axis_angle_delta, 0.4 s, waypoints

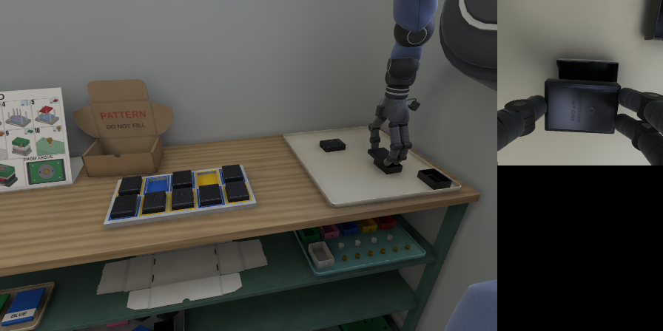R -262 -792 63, -1 -1 -100, 5 100 -1, 72, tips 0 -46 176, 15 48 178, -15 48 178. Base. Camera 337 -80 498, -20 -85 -49, -97 24 -2

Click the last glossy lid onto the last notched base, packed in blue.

position: 0.1 0.6 0.0; rotation: 0.35 -0.04 0.94 1.6; gripper: 5.7; thumb: 0.0 2.7 -0.6; index: 0.0 -2.2 -0.3; middle: 0.0 -2.2 -0.3
base: 0.0 0.0 0.0
